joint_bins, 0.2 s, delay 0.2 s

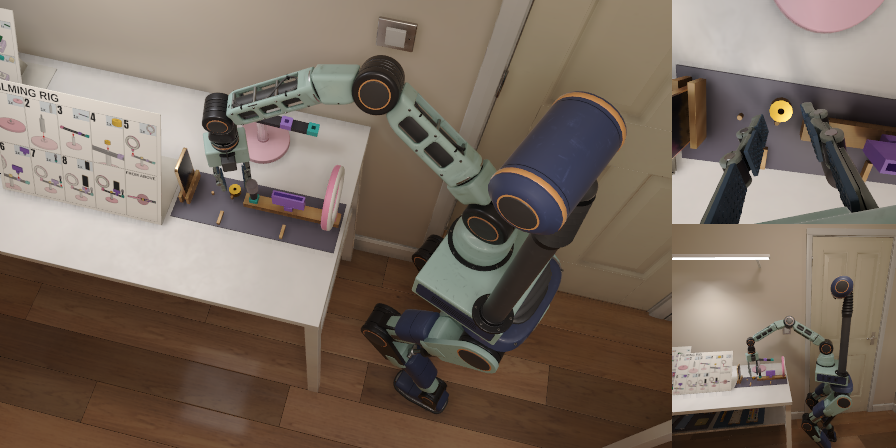R joints 0 53 33 73 -29 63 -102, 607 188 60, -1 0 -100, -68 -73 1, 43. Torso joints 284. Base. Camera -65 740 1511, 25 -37 -89, -81 -59 2

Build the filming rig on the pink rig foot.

128 128 128 128 128 128 128 80 128 128 128 128
